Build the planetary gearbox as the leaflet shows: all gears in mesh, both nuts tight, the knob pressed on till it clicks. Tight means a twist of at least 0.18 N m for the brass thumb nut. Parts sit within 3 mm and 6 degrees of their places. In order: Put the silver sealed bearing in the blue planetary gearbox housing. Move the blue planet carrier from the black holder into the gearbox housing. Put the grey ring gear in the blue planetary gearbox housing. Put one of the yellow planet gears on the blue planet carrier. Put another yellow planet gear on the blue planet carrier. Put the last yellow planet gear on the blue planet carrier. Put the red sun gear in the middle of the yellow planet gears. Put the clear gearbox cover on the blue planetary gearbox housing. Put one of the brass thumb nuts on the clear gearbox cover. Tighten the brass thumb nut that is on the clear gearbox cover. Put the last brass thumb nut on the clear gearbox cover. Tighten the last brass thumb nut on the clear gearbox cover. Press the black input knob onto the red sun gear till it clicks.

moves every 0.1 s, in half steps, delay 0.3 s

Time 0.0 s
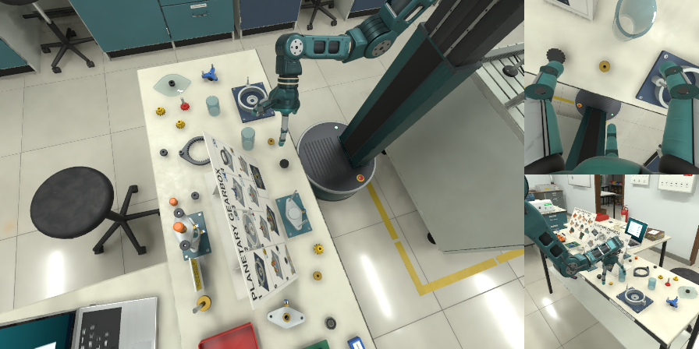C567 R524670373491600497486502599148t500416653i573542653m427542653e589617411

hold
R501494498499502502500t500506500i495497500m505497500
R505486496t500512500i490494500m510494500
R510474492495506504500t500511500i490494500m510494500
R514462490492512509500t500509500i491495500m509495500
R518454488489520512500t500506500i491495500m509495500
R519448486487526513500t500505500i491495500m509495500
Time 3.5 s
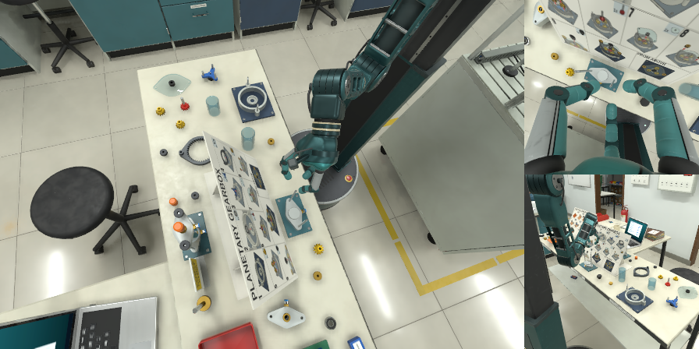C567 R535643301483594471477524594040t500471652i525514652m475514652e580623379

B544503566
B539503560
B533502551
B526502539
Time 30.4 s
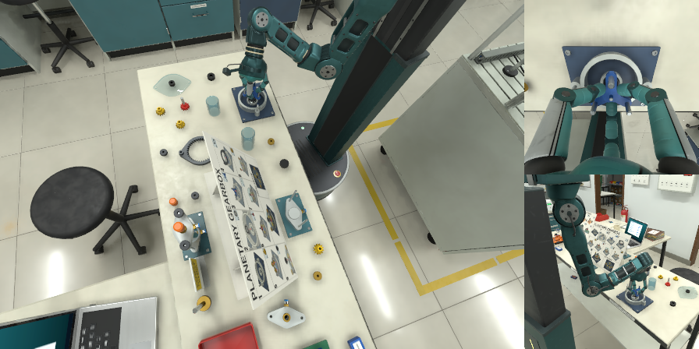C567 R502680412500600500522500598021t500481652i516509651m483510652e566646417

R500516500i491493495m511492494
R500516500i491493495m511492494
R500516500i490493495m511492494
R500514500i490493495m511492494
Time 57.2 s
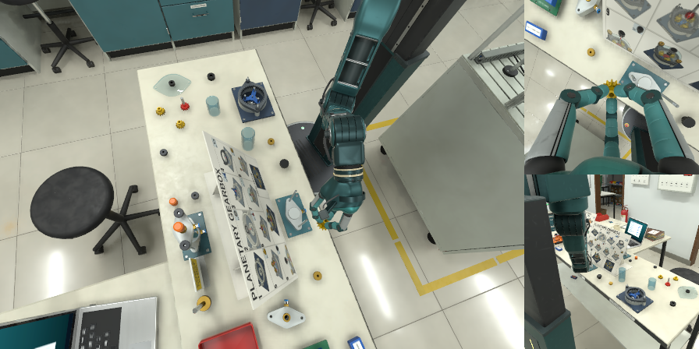C567 R549651290491593464472532591010t500486652i511507651m488507652e566647375

R443502599506516500500
R438502596506520500500
R433502590506522500500
R426502582506524500500
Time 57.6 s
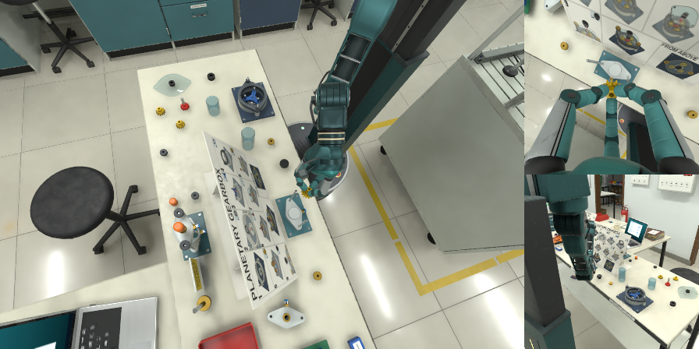C567 R539650311487594467480530593010t500486652i511507651m488507652e564651387

R419502577504526502500
R415500576504526502500
R414500574504526502500
R418500576501526501500
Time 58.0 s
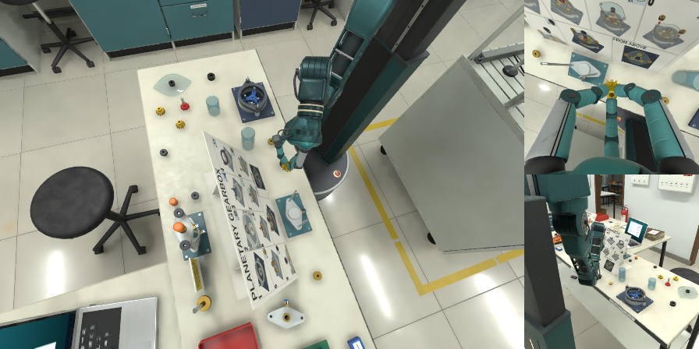C567 R525651330482594472495528596010t500486652i511507651m488507652e561653394

R422500580501526501500
R427500584503526503500
R431500588503526503500
R439500591504528502500
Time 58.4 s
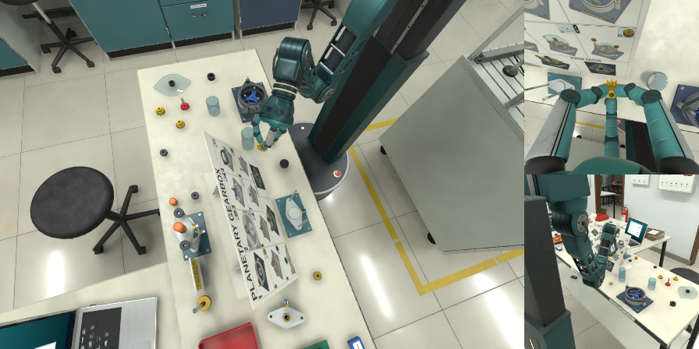C567 R507651346477594477513527595010t500486652i511507651m488507652e556653399

R446500596504528502500
R456500601504528502500
R466500606503526500500
R484500608503526497500
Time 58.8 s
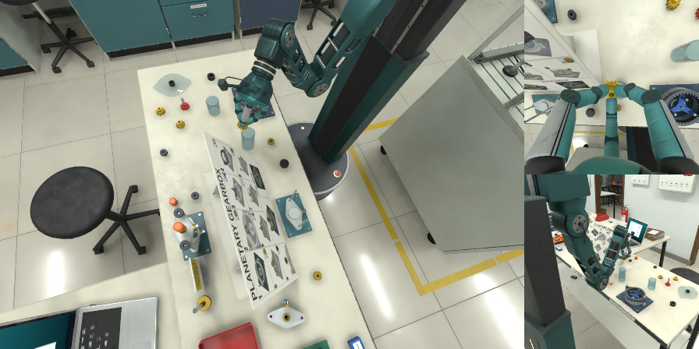C567 R493651365472595484531525592010t500486652i511507651m488507652e553653405

R501502609505526493500
R518506604507526483500
R529518595507524475500
R528544577507520469500
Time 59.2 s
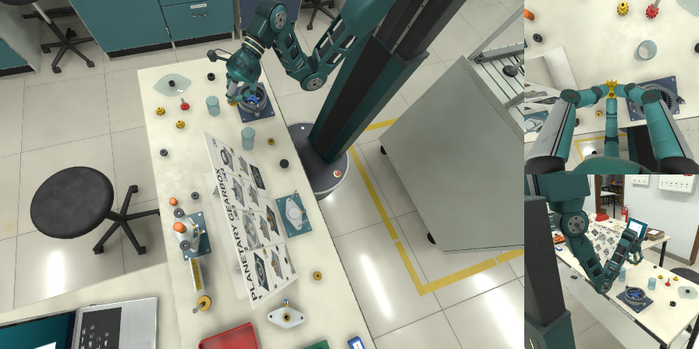C567 R488651387471595490548524585010t500486652i511507651m488507652e553653412

R523570559506516468500
R513578536504510475500
R507572517502504482500
R502554506503500489500
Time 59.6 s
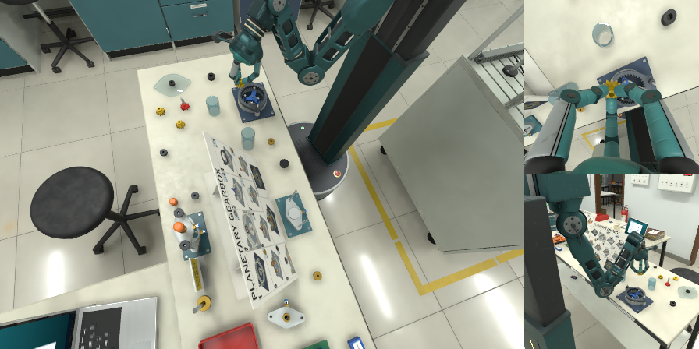C567 R493657406487599498564510576010t500486652i511507651m488507651e554653417

R501534501502500493500
R500514500
R500504500500500500500
hold
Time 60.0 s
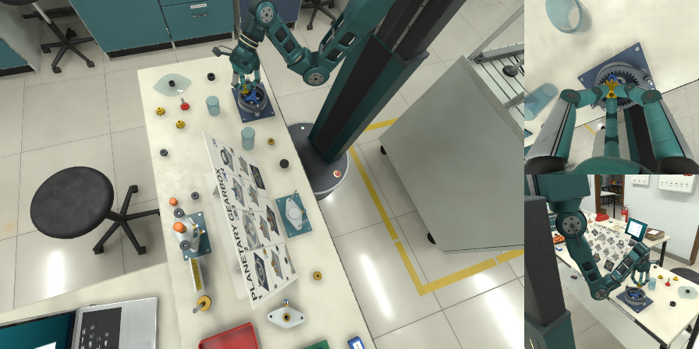C567 R495671410499600500566500575010t500486652i511507651m488507651e558655417

hold
R500500500t500512494i488492493m513491492
hold
hold
R500502500499498501500
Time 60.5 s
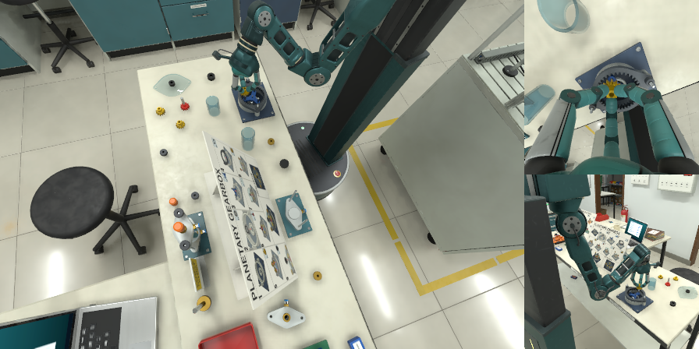C567 R495672410500600500566500575010t500486652i511507651m488507651e558655417

R500502500499494501500
R501504501499490501500
R501506501499488501500i488492493m513491492
R501512501i488492493m513491492
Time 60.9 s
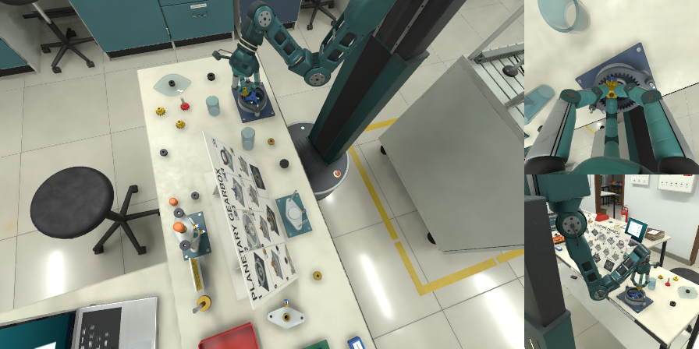C567 R495672410499600499565501576010t500486652i512507652m488507651e559655417

R501516501i488492493m513491492
R500518500i488492492m513491492
R500518500i488492492m513491492
R500516500i488492492m513491492
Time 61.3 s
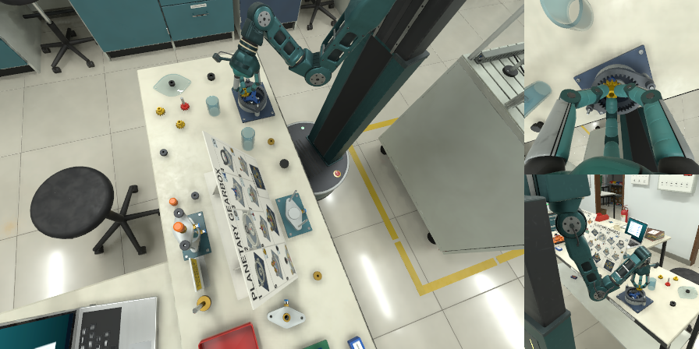C567 R495674410499600499561502579010t500486652i512507652m488507651e560655417

R500516500i488492493m513491492
R500518500i488492493m513491492
R500518500i488492493m513491492
Ri488492493m513491492
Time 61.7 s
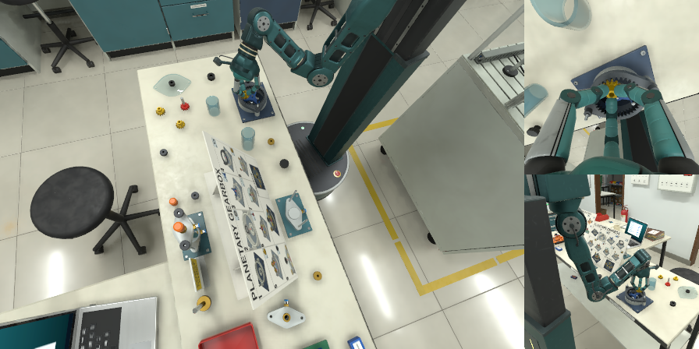C567 R495678410499600499561502579010t500486652i512507651m488507651e562656417

Ri488492493m512491492
R500500500i488491493m512491492
Ri488491493m512491492
Rt500509496i491493495m509493495
